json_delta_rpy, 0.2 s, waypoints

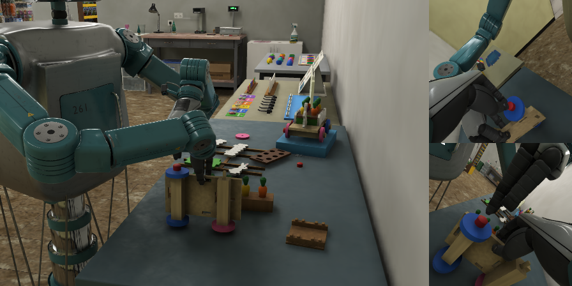R 438 41 976, -8 19 -98, -25 95 21, 5, tips 17 40 122, 23 61 125, 6 59 125. L 380 13 1042, 2 -8 -100, -24 97 -9, 0, tips 14 -40 124, 17 -50 125, 6 -43 69. Base. Camera 909 -825 1403, -43 85 -32, 89 45 0

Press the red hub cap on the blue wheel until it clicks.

{"right": {"position": {"x": -0.2, "y": -0.2, "z": -0.3}, "rotation": {"roll": 0.1, "pitch": 0.1, "yaw": 0.0}, "grip": 0.00, "thumb": {"thumb_x": 1.1, "thumb_y": 6.7, "thumb_z": -2.3}, "index": {"index_x": -0.4, "index_y": -4.3, "index_z": -1.1}, "middle": {"middle_x": -0.3, "middle_y": -3.7, "middle_z": -1.6}}, "left": {"position": {"x": -0.8, "y": 1.0, "z": 18.8}, "rotation": {"roll": -0.1, "pitch": 0.1, "yaw": 0.0}, "thumb": {"thumb_x": 1.0, "thumb_y": -8.6, "thumb_z": -2.5}, "index": {"index_x": 1.5, "index_y": 8.5, "index_z": -3.0}, "middle": {"middle_x": 0.0, "middle_y": -0.5, "middle_z": -1.6}}}
